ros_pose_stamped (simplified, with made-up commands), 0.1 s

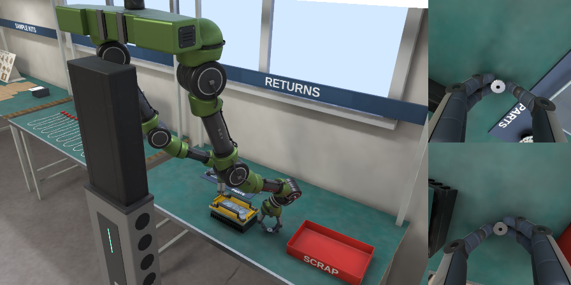R 424 -308 797, 0 0 -100, 51 -86 0, 17, tips 0 -18 145, 12 15 146, -12 17 147. L 509 33 797, 0 0 -100, 86 51 0, 18, tips 0 18 145, 12 -17 146, -12 -18 146. Base. Camera -676 -916 1862, 68 58 -45, 65 -76 0
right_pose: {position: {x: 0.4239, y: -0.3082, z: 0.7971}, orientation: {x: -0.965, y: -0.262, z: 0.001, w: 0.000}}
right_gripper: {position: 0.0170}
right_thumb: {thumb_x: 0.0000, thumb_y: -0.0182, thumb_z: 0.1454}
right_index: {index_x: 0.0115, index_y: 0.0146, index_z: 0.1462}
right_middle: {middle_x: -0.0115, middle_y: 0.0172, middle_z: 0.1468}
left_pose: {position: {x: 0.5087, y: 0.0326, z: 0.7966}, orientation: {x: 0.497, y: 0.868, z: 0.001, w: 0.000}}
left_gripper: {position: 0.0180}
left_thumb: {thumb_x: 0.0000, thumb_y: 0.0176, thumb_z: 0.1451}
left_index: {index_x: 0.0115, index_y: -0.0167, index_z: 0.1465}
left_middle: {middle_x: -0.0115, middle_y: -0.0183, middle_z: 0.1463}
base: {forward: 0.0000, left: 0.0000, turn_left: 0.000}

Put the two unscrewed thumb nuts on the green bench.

right_pose: {position: {x: 0.4238, y: -0.3082, z: 0.7967}, orientation: {x: -0.965, y: -0.262, z: 0.001, w: 0.001}}
right_gripper: {position: 0.0210}
right_thumb: {thumb_x: 0.0000, thumb_y: -0.0207, thumb_z: 0.1453}
right_index: {index_x: 0.0115, index_y: 0.0176, index_z: 0.1461}
right_middle: {middle_x: -0.0115, middle_y: 0.0197, middle_z: 0.1468}
left_pose: {position: {x: 0.5086, y: 0.0325, z: 0.7964}, orientation: {x: 0.497, y: 0.868, z: 0.001, w: 0.000}}
left_gripper: {position: 0.0218}
left_thumb: {thumb_x: 0.0000, thumb_y: 0.0201, thumb_z: 0.1451}
left_index: {index_x: 0.0115, index_y: -0.0197, index_z: 0.1465}
left_middle: {middle_x: -0.0115, middle_y: -0.0213, middle_z: 0.1463}
